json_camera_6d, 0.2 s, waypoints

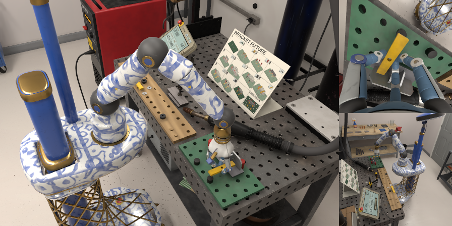R 195 208 1212, 4 76 64, -45 -56 70, 12, tips 0 -30 146, 5 3 145, -6 3 145. Base. Camera 1031, 0 -75 -66
{"arm": {"position": [0.195, 0.208, 1.212], "rotation": [-0.893, 0.317, -0.320, -0.448, -0.562, 0.695], "gripper": 0.012, "thumb": [0.000, -0.030, 0.146], "index": [0.005, 0.003, 0.145], "middle": [-0.006, 0.003, 0.145]}, "base": [0.000, 0.000, 0.000]}

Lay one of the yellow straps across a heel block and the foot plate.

{"arm": {"position": [0.194, 0.211, 1.215], "rotation": [-0.893, 0.317, -0.320, -0.448, -0.561, 0.696], "gripper": 0.011, "thumb": [0.000, -0.015, 0.140], "index": [-0.012, -0.007, 0.133], "middle": [0.010, -0.006, 0.134]}, "base": [0.000, 0.000, 0.000]}
